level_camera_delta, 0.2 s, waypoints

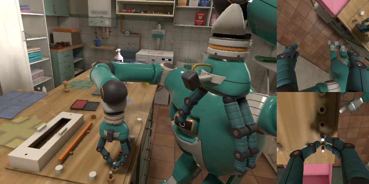R -58 420 466, 0 100 0, 99 0 -16, 12, tips 0 -15 145, 12 14 147, -12 14 147. L 140 193 288, 0 100 0, -46 0 89, 126, tips 0 75 145, 12 -74 147, -12 -74 147. Base. Camera 485, 2 36 93, 100 -5 0

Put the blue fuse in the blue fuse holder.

R499512500500500500490t500505500i500494500m500495500 B500500500
